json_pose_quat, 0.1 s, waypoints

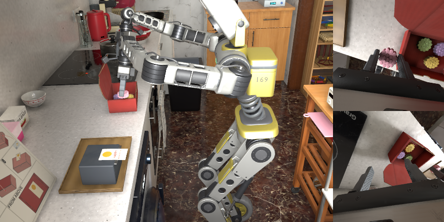R 566 -225 174, 13 38 -92, -79 59 13, 76. L 511 83 117, 18 17 -97, 15 -98 -15, 44. Base. Camera 174 1309 684, 11 -88 -47, -99 -10 -5
{"right": {"position": [0.566, -0.225, 0.174], "rotation": [0.143, -0.426, 0.881, 0.145], "gripper": 0.076}, "left": {"position": [0.511, 0.083, 0.117], "rotation": [0.081, -0.990, -0.066, -0.098], "gripper": 0.044}, "base": [0.000, 0.000, 0.000]}

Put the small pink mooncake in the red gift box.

{"right": {"position": [0.567, -0.225, 0.174], "rotation": [0.144, -0.429, 0.880, 0.146]}, "left": {"position": [0.518, 0.005, 0.100], "rotation": [0.082, -0.988, -0.090, -0.097], "gripper": 0.039}}
